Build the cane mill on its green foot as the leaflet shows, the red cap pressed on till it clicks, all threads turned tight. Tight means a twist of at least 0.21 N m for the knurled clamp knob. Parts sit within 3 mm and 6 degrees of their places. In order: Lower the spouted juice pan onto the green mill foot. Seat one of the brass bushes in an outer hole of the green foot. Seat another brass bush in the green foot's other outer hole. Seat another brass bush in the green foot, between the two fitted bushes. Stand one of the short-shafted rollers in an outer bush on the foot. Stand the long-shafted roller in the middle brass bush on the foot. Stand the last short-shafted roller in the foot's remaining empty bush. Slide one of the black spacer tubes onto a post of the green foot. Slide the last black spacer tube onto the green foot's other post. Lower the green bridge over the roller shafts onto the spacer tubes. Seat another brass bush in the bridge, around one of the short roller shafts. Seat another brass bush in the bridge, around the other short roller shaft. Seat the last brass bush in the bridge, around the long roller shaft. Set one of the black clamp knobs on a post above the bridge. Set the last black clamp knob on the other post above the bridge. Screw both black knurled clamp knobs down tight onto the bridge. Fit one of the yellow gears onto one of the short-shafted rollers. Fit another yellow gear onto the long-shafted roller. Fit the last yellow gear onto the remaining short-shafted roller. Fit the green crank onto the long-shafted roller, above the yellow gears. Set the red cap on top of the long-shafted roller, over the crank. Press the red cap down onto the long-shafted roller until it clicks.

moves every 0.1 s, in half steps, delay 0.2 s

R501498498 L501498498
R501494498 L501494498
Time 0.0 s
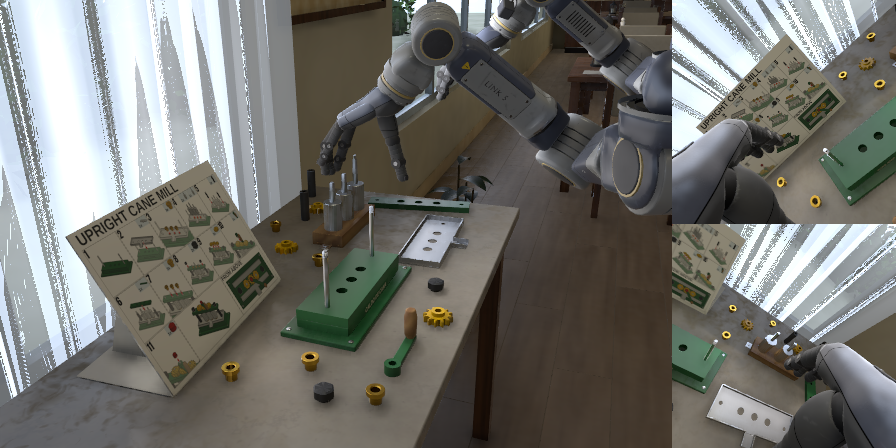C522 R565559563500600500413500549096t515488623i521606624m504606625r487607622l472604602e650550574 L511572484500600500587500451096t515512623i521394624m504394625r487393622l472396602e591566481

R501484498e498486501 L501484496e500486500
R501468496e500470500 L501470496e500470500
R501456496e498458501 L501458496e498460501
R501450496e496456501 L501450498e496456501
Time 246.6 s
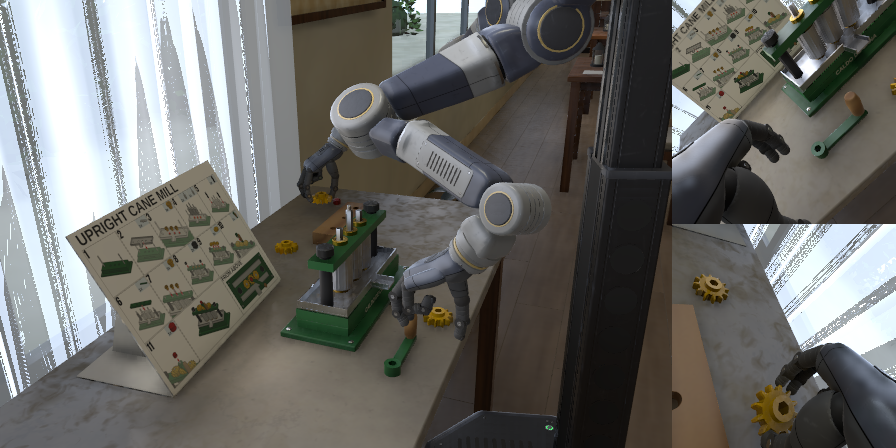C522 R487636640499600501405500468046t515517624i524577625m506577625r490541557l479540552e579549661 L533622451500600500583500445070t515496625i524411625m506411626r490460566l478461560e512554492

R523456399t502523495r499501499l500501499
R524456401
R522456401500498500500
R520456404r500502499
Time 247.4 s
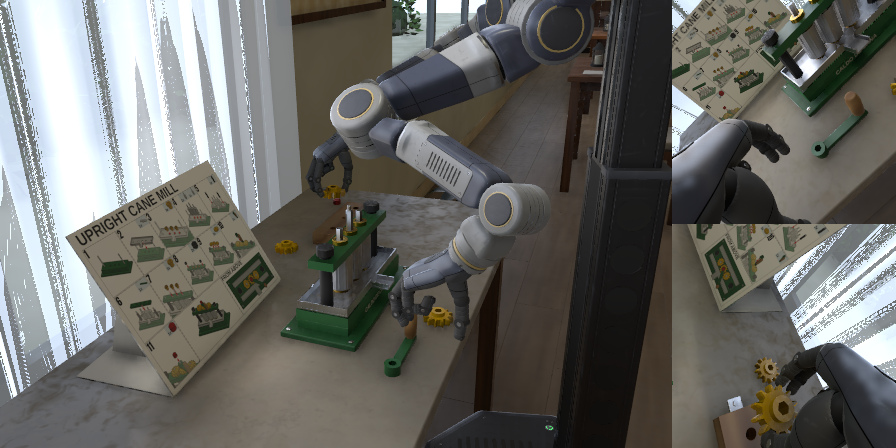C522 R495618600500600500406500466046t515517624i524577625m506577625r490543556l478542551e577547661 L533622451500600500583500445070t515496625i524411625m506411626r490460566l478461560e512554492

R522456403500498500500e449520472
R522458403e441520466
R522462403500498500500e435518457
R522466401e431518448
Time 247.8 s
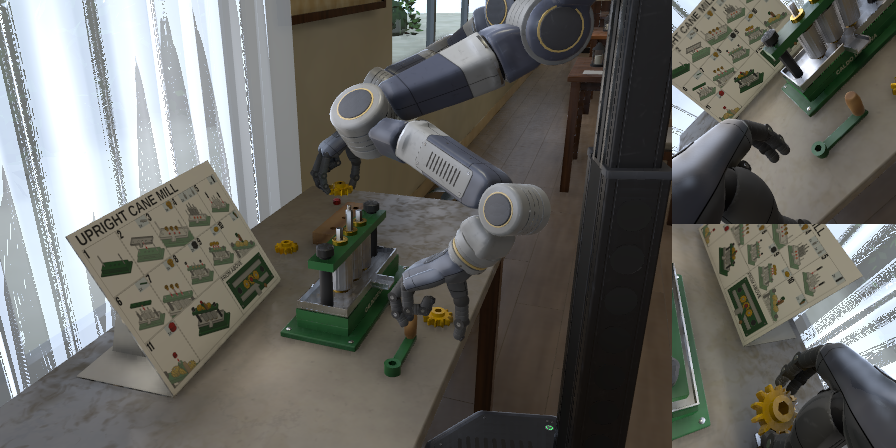C522 R500608576500600501406500465046t515517624i524577625m506577625r490543555l478542551e565553653 L533622451500600500583500445070t515496625i524411625m506411626r490460566l478461560e512554492

R522472401500498500500e431520440
R523480405e433518435
R519490423498498501500e448512443
R514494443
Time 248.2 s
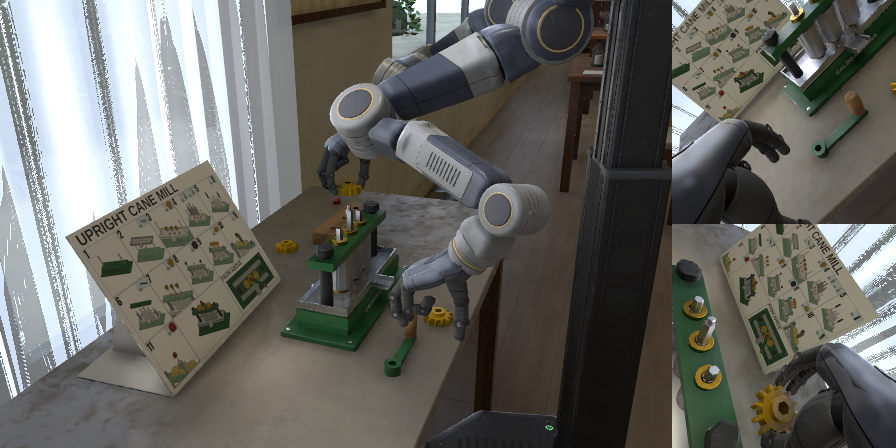C522 R504602555500600501407500464046t515517624i524577625m506577625r490543555l478542551e550557640 L533622451500600500583500445070t515496625i524411625m506411626r490460566l478461560e512554492

R509496471500498500500
R504498493
hold
hold
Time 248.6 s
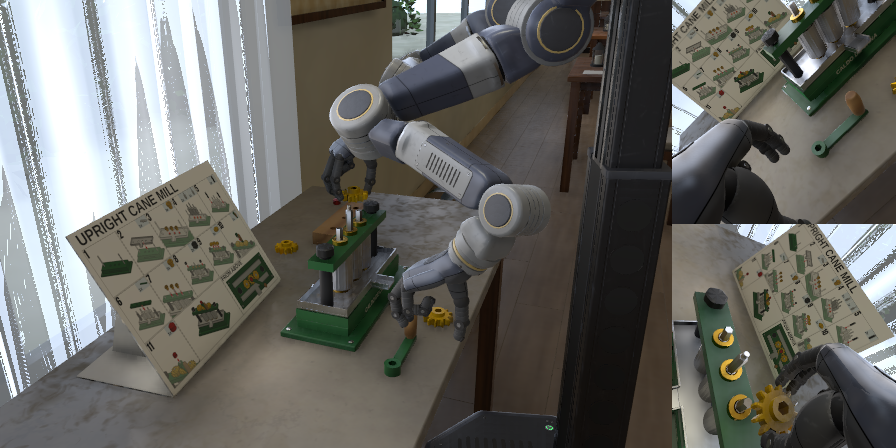C522 R506602547500600500407500463046t515517624i524577625m506577625r490543555l478542551e545559634 L533622451500600500583500445070t515496625i524411625m506411626r490460566l478461560e512554492

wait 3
R502498501
hold
hold
R508502490498498501500
R511506479498496501500
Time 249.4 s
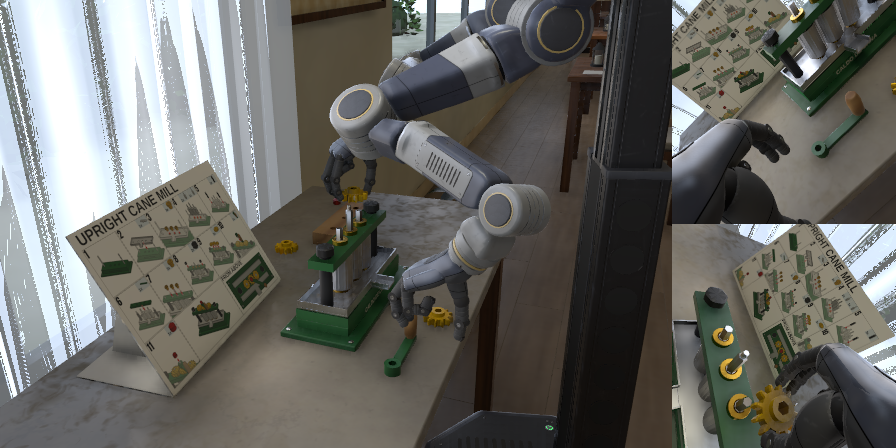C522 R506602547500600500407500463046t515517624i524577625m506577625r490543555l478542551e545559634 L533622451500600500583500445070t515496625i524411625m506411626r490460566l478461560e512554492

R511506472498494501500
R510506475498494501500
R508508483
R504512493
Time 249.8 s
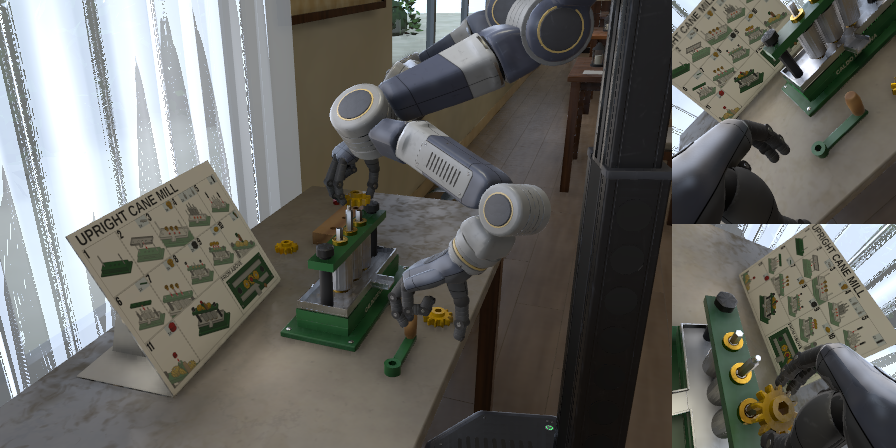C522 R508603542500600499409499460046t515517624i524577625m506577625r490543555l478542551e544560631 L533622451500600500583500445070t515496625i524411625m506411626r490460566l478461560e512554492

R503514497
R502514501
R502508501
hold
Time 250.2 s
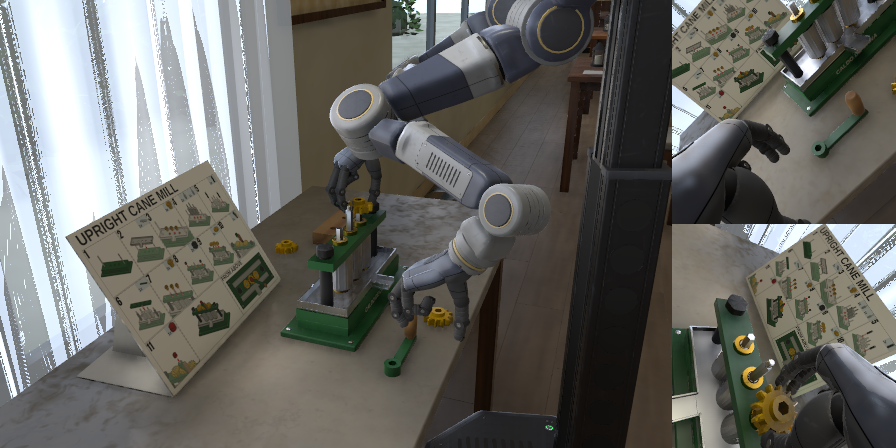C522 R508606540500600499409499459046t515517624i524577625m506577625r490543555l478542551e544562630 L533622451500600500583500445070t515496625i524411625m506411626r490460566l478461560e512554492

hold
R502506501
R502516501500504500500t501518497i499490498m500492498
R502518499501506502500t500506500i500497500m500497500
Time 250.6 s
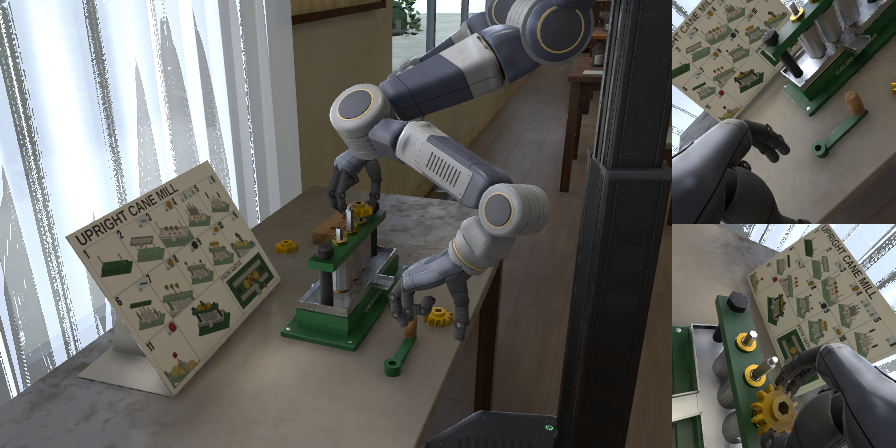C522 R508608540500600499409499459046t515517624i524577625m506577625r490543555l478542551e545563630 L533622451500600500583500445070t515496625i524411625m506411626r490460566l478461560e512554492

R502516499501506502500t500499500i500501500m500501500e501504496
R502510501t500498500i500502500m500502500
Rt500497500i500504500m500504500
Rt500497500i500504500m500504500
